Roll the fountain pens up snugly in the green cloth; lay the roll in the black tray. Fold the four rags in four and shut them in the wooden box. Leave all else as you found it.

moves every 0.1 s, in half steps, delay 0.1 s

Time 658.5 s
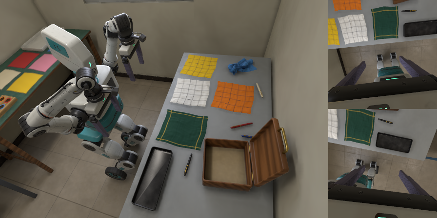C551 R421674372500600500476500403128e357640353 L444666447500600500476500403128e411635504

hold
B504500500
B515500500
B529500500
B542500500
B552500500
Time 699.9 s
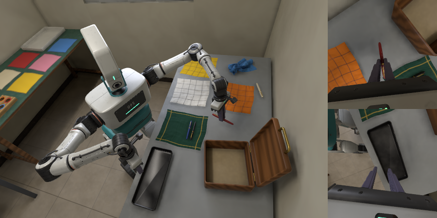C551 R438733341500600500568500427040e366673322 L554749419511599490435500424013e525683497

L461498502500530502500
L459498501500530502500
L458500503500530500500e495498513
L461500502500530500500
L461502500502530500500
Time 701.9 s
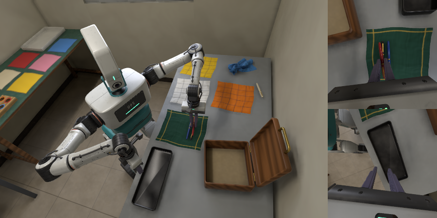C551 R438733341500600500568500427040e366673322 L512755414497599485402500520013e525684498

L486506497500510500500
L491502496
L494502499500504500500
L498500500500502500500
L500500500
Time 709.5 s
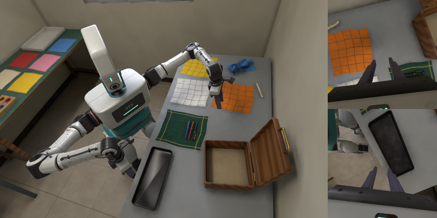C551 R427733338500600500560500420040e354674325 L554737437518598493465500406049e522690512

R498500500500502500500 L502500527500494500500 B500500486
L502500527500494500500 B500500486
R498500500 L502500529500494500500 B500500485
R498500500 L502500531502494500500 B500500485
L502500531502494500500 B500500484
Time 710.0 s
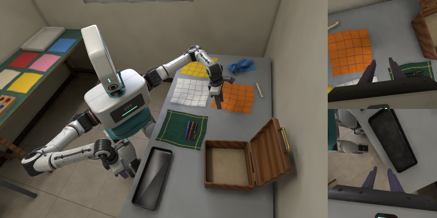C551 R420733337500600500555500416040e347674328 L555737436518598493466499406049e524695510

R498500500 L501500533500494500500 B500500484
L501500533500494500500 B500500484
L503500535500494500500 B500500484
L503502535500494500500 B500500484
L503502535500494500500 B500500484
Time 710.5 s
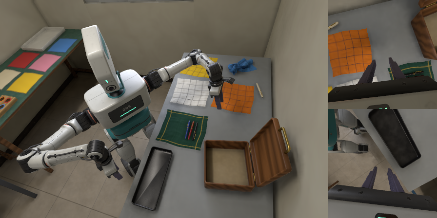C551 R413733335500600500550500413040e339674332 L554737436518598493465499406049e525700508

L503500533502494500500 B500500484
L501500533502494500500 B500500484
L501500535500494500500 B500500484
L503500535500492500500 B500500484
L503500533500492500500 B500500485
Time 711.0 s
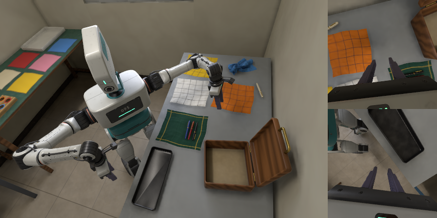C551 R407733335500600500544500410040e332674336 L554737436518598492465499406049e526707506

L501500533500494500500e489504522 B500500485
L501500533500494500500e484500525 B500500485
L501500535502494500500e487502522 B500500485
R502500500 L503500533500494500500e485502523 B500500486
R502500500 L504502531500494500500e485502523 B500500486
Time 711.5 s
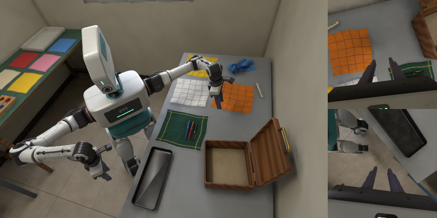C551 R400733335500600500539500408040e326674340 L554737437518598493465500406049e526709504

R502500500 L502500531500494500500e485502523 B500500487
L500500529502494500500e488504520 B500500488
R502500500 L502500527502494500500e488500520 B500500488
R502500500500498500500 L502500527500496500500 B500500488
R502500500 L500500527500496500500 B500500489
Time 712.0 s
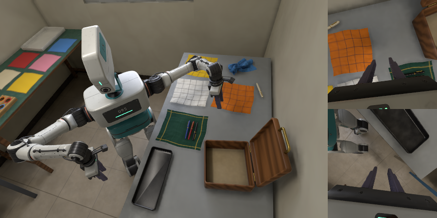C551 R395733335500600500535500406040e322674344 L555737437518598493466500406049e525710504

R504500499 L501500525500494500500 B500500491
L503500523 B500500491
L502500521500496500500 B500500492
R502500500 L500500518500496500500e488496518 B500500493
L501500516 B500500493
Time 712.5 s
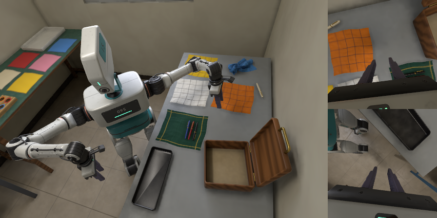C551 R392733335500600500532500405040e318674347 L555737438519598493467499406049e524711504

R504498499500498500500 L501500516500498500500 B500500494
L501500515500496500500 B500500495
R502500500 L501500513 B500500496
R502502500 L502500511 B500500497
R504500499 L500500510500498500500 B500500498
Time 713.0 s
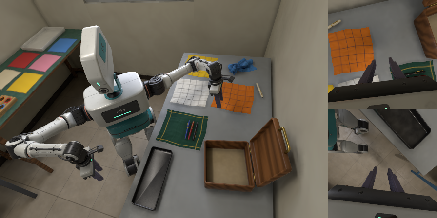C551 R391733336500600500531500405040e317674348 L555737439518598493467499406049e523711504

R504500499 L500500508
R504500501500498500500 L501500504
L502500502
R502500498 L501500504500498500500
L500500502
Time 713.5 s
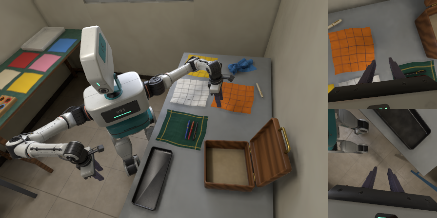C551 R391733336500600500532500405040e318673348 L555737441518598493467499405049e522712505

R500500500
hold
hold
L505500503500496500500
L511500506500494498500e497490503
L516500510498490498500e494490507
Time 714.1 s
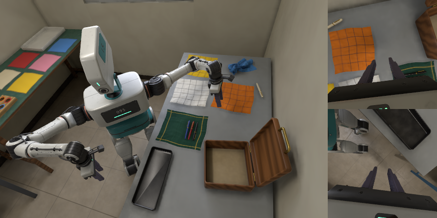C551 R391733335500600500532500405040e318673348 L555737441519598493469499405049e522712505

L521500515498486498500e491492512
L527502516499484496500e492484510
L531502517499482496500e492480510
L536502522499478494500e492480510
L542502525499476494497e492478510
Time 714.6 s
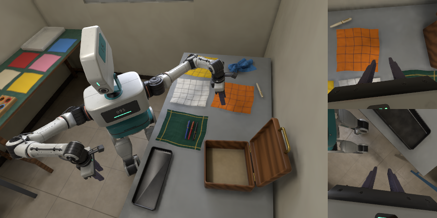C551 R391733335500600500532500405040e318673348 L561738445522597495482499402049e520708508

L544502524499474494500e494478511
Re502496500 L548504524497470493500e492474509
L550506527498470491500e492474507
L550504527500470492500e495474503
L548506524500470492500
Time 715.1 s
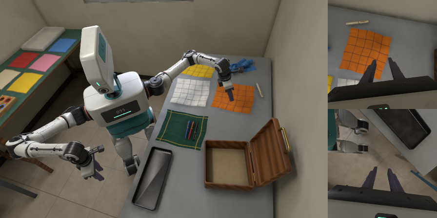C551 R391733335500600500532500405040e318673348 L574739452528596501508499400046e517702510

L548508524500470492500
L548508524498470491500
L548508524497470493497
L548508523499470494500
L547508520500470492500
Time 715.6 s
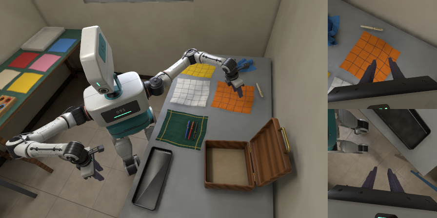C551 R391733335500600500532500405040e318673348 L587741459533594509537496407046e519699509

L546510522500470492500
L547510520498470491496
L547510520498470491500
L545510520500470492500
L545510520501470494500
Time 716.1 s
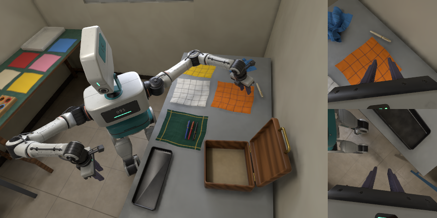C551 R391733335500600500532500405040e318673348 L600743465535592518562492422041e523698504

L545510518503470495500
L545512518503470495500
L543514517503470495500
L539514517503472495500
L538514514503474495500
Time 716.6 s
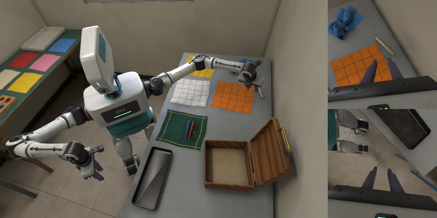C551 R391733335500600500532500405040e318673348 L612747471532590530581490443041e530700493

L532514511503478495500
L529512508503480497500
L525508507503484497500
L519508506503486497500
L515506505503490497500
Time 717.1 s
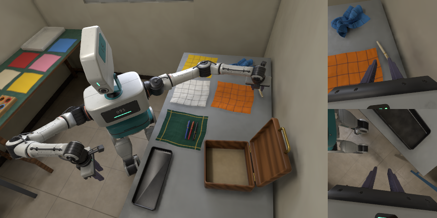C551 R391733335500600500532500405040e318673348 L621750474528588539591489461041e536703481

L512506502502492498500
hold
L502500500
hold
hold
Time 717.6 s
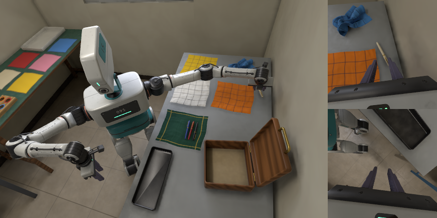C551 R391733335500600500532500405040e318673348 L623751475526587542593488466041e537705475

L503506503
L507514508500500500497
L510522510
L513526515500500500496
L515528515
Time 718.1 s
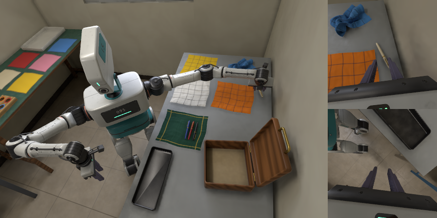C551 R391733335500600500532500405040e318673348 L625755477526587542593488466041e537705475

L515528515500500500497
L515528515
L515526515
L512522513
L509516508
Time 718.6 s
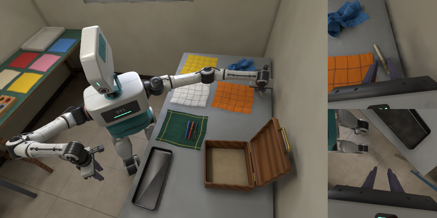C551 R391733335500600500532500405040e318673348 L629762481526587542594489466035e538707471

L505508505
hold
hold
L500500498500500500496
hold
L500500500500500500496
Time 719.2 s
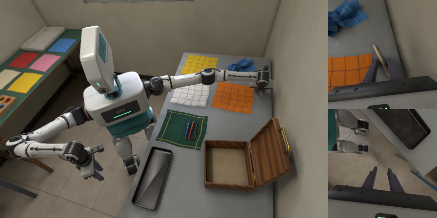C551 R391733335500600500532500405040e318673348 L630764482526587542593488466035e539708469

L500500500
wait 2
L500500500500500500496
hold
L500500500500500500496
hold
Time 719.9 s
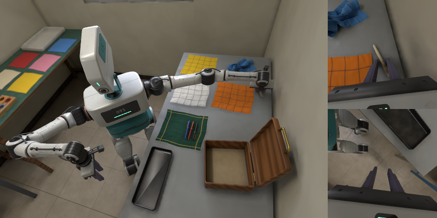C551 R391733335500600500532500405040e318673348 L630764482526587542593488466031e539708469

hold
hold
L500500500500500500496
L500502500
L500502500500500500496
hold
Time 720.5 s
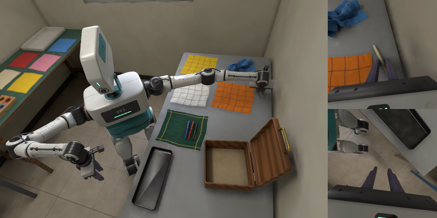C551 R391733335500600500532500405040e318673348 L630764482526587542593488466023e539708469

L500500500498500500496
hold
L500500500500500500496
hold
L500500500500500500496
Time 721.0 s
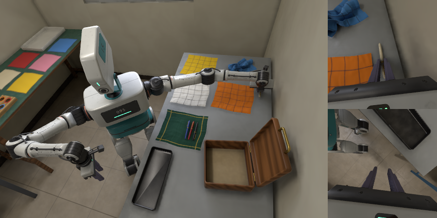C551 R391733335500600500532500405040e318673348 L630764482526587541593488466013e539708469

hold
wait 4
L495490497
L491480494
L485470493
L482464490
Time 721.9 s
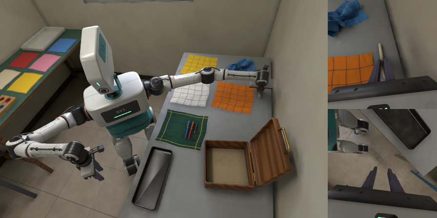C551 R391733335500600500532500405040e318673348 L629762481526587541593488466013e538707471

L478464489500502500500
L475468484500506500500
L471474482502514500500
L468480479502522502500
L464482476502526502500
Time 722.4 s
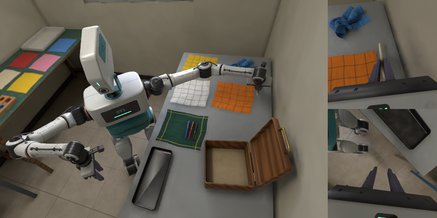C551 R391733335500600500532500405040e318673348 L623753477529587540591488461013e535703482

L463480474502530502500e481490549
L461482471503530503500
L462484469502530502500
L461484471502532502500
L459484471502532502500
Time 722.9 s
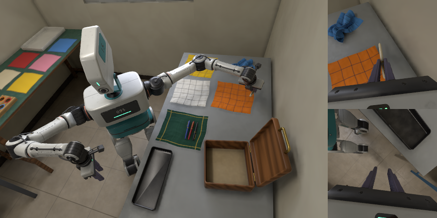C551 R392733335500600500532500405040e318673348 L612748470538586533577490437013e529700495

L459486471503530503500
L459486471503530503500
L459488471502530502500
L459488471502530502500
L459490471501530504500
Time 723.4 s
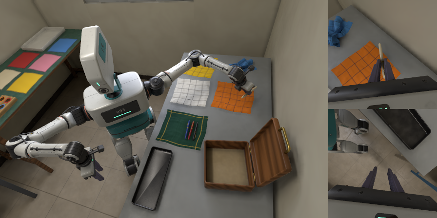C551 R391733335500600500532500405040e318673348 L601744461546586523555493417013e523697503

L460490469502530502500
L460492469502532502500
L460492469503532503500
L457494470503530503500
L457496470502530502500
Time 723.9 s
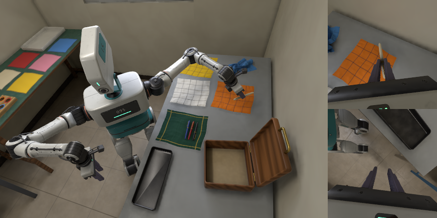C551 R391733335500600500532500405040e318673348 L590742453549587511528496404013e518696509

L457496470502530502500
L458496469502530502500
L459496471502528502500e492508509
L463498474502526502500
L468500477502524500500
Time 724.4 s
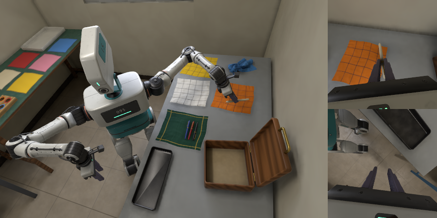C551 R391733335500600500532500405040e318673348 L578740444549587498500498400013e515697512

L470500479502522500500
L475498482502518502500
L481498486502514502500
L484500488500510502500
L488502491500508500500
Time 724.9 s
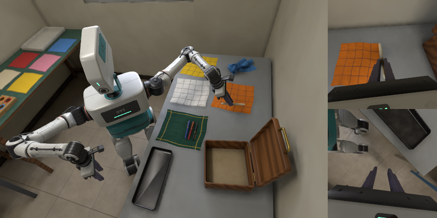C551 R391733335500600500532500405040e318673348 L571740439547588491481500402013e514697514

L493502494
hold
L500500500
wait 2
L500500498
B500500501
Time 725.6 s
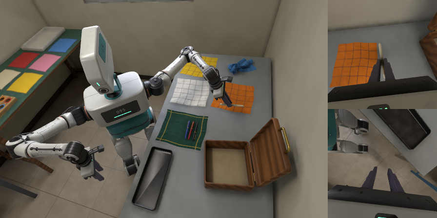C551 R391733335500600500532500405040e318673348 L569740437546588489478500403013e513697514

R502500500 L500500498 B500500503
R504500499 L500500498500502500500 B500500504
R504500499500498500500 L499500494 B500500505
R504500501 L498500491 B500500506
R504500501 L498500489500502500500 B500500507
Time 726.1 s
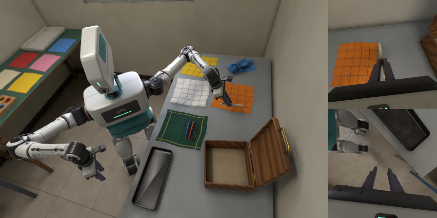C551 R394733335500600500534500406040e319673347 L569740438546588489478500402013e513697515

L501500486 B500500507
R502500498 L499500484500502500500 B500500508
R504500499500498500500 L498498481500504500500 B500500509
L500498482 B500500511
R504500501 L500500480500504500500 B500500512
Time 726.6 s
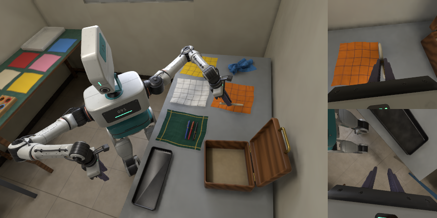C551 R398733335500600500537500407040e323673344 L569740440546588490479500402013e514697515

R504500499 L499500475500504500500 B500500513
R504500499 L498500473500504500500 B500500513
L498500469500506500500 B500500514
R502500500500498500500 L498500469500506500500 B500500515
R504500501 L499500467498506500500 B500500516
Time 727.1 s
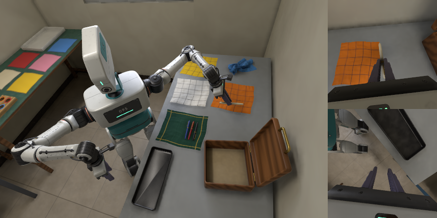C551 R405733335500600500542500409040e329673340 L569740441546588490479500402013e515698517

L497500465498506500500 B500500516
R502500500 L498500463500506500500 B500500517
R502500498 L498500461500506500500 B500500518
R504500499 L498500461500508500500 B500500519
R504500501500498500500 L499500459500508498500 B500500520
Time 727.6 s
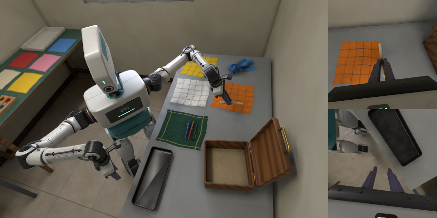C551 R413733335500600500549500413040e337673336 L569740442546588490480500402013e516699518

L497500456500508498500 B500500520
R502500500 L497500454500508500500 B500500520
L498500453500508500500 B500500521
R502500500 L498500451500508500500 B500500522
R502500500 L496500450500508500500 B500500523
